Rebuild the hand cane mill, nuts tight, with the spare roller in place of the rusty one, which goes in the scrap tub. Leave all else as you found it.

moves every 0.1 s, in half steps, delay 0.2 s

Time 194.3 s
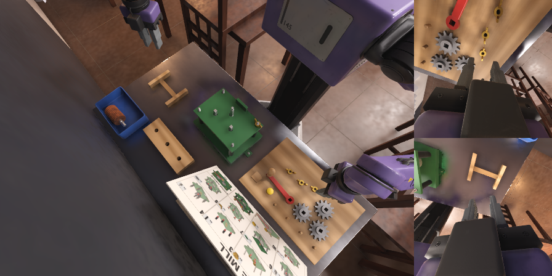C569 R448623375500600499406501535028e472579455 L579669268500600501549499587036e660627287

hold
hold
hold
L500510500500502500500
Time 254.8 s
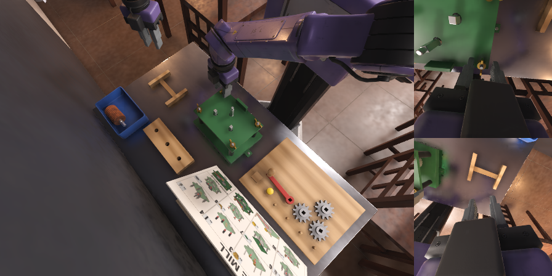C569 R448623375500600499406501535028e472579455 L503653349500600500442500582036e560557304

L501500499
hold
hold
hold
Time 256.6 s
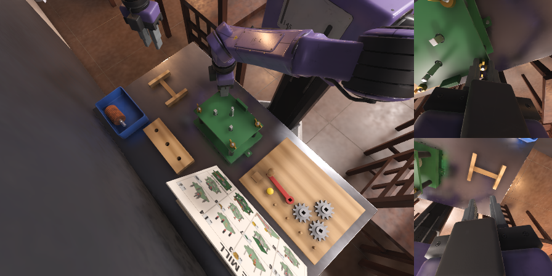C569 R448623375500600499406501535028e472579455 L504654349500600500506500600017e559565297

L499500501501570501500
L501500501500570500500
L501500501500570500500e497532483
L501500501500570500500
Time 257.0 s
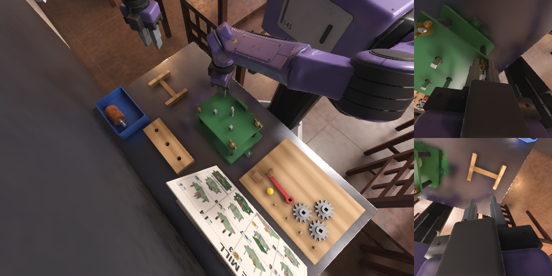C569 R448623375500600499406501535028e472579455 L503654349500600500548500588016e559570293

L501500501501570499500
L501500501501570499500e497534483
L501500501500570500500
L501500501500558500500
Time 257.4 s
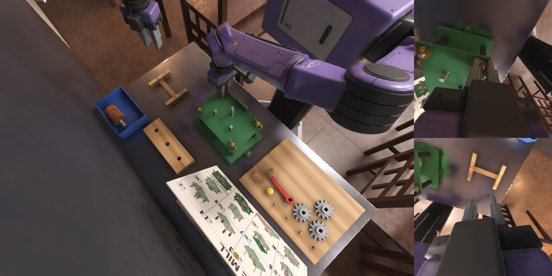C569 R448623375500600499406501535028e472579455 L504654349500600500579500561016e558575291

L500500500500486500500
hold
hold
hold
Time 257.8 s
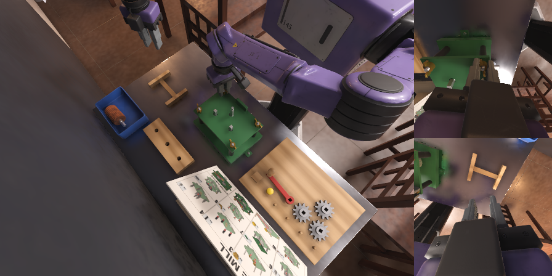C569 R448623375500600499406501535028e472579455 L504654349500600500584500555016e558575291

hold
L500500500500498500526
hold
hold
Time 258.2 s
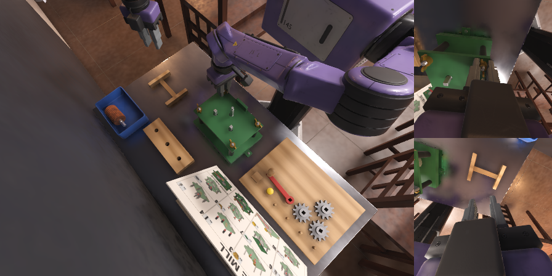C569 R448623375500600499406501535028e472579455 L503654349500600500582500558024e558575291

hold
L501494499e501504496
L501480499
L501458499
L504430496
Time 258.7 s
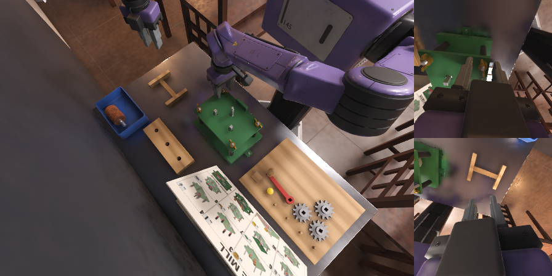C569 R448623375500600499406501535028e472579455 L504653349500600500581500558042e559575291

L511416483500498500500e533458490
L530432456500490500500e551468466
L549460430500484500500e568480447
L563484404501478499500e587488434
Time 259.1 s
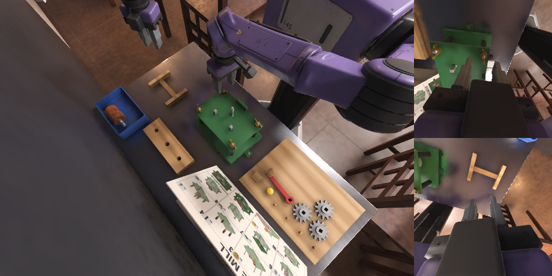C569 R448623375501600499406501535028e472579455 L505641347500600500580500560042e564568289

L570496392500476497500e598494431
L573500389500476497500e604502434
L576500389499476499500e611508439
L576500389499476499500e616514444
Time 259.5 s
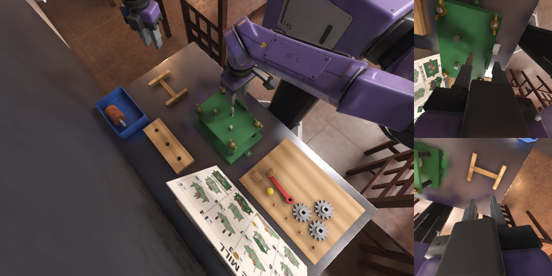C569 R448623375500600499406501535028e472579455 L516639329500600501572500570042e580567277

L576502389499476499500e619520453
L574502387499476499500e621526463
L574502387499476499500e622532470
L576502389500476497500e622538478
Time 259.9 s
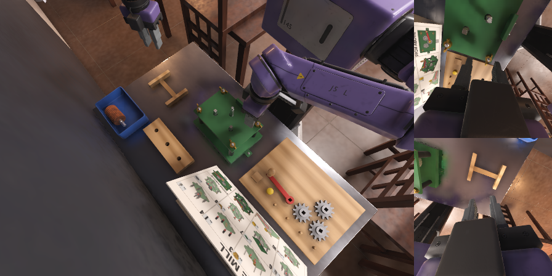C569 R448623375501600499406501535028e472579455 L529639310499600500561500579042e600570268

L576502389500476497500e619542487
L576502389500476497500e613546495
L574500387499476499500e609550502
L574500387499476499500e600556508
